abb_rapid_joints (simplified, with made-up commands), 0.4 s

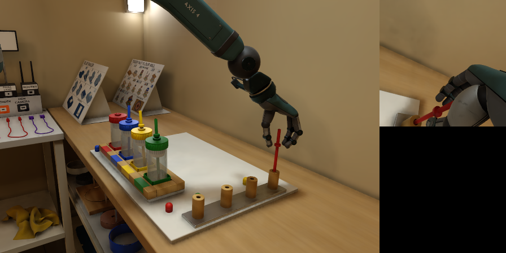R joints 26 76 54 13 0, 739 -316 154, 0 0 -100, 90 -44 0, 29, tips 15 25 124, 21 69 125, 4 69 125. Torso joints 829. Base. Camera 137 -797 418, 53 80 -30, 84 -55 2
MoveAbsJ [26.1,75.7,54.2,12.9,-0.2], v10, fine, tool0;
g_MoveTo 29.1;
Set_thumb [15.3,24.9,124.3];
Set_index [21.2,68.7,125.3];
Set_middle [3.9,69.2,125.1];
Set_torso [829.2];
Set_base [0.0,0.0,0.0];

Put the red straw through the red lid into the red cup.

MoveAbsJ [26.1,75.7,54.0,13.0,-0.2], v10, fine, tool0;
g_MoveTo 17.6;
Set_thumb [15.3,30.5,124.3];
Set_index [21.2,61.5,125.4];
Set_middle [3.9,61.9,125.2];
Set_base [-0.2,0.0,0.0];
